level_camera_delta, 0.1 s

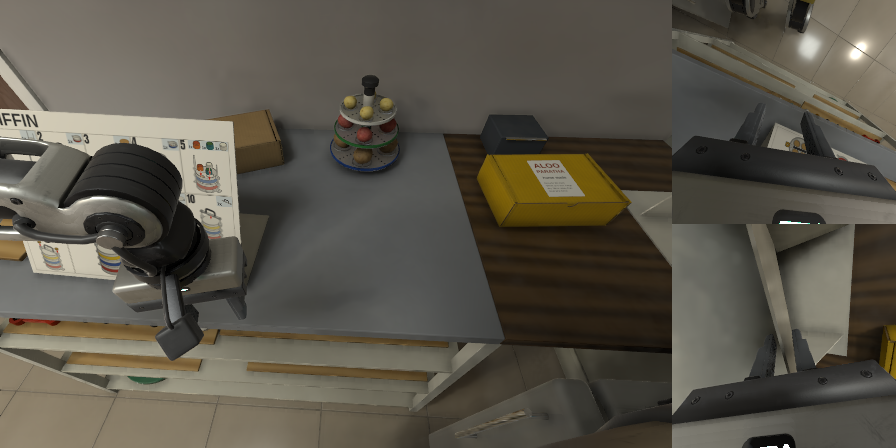R 727 276 331, 51 86 -2, -86 51 4, 23. L -153 367 160, 0 100 0, -98 0 -17, 50. Base. Head -10 50. Camera 515, 0 77 64, 100 0 0

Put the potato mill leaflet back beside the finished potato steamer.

R513522499500500500497 L500500500 B500500500
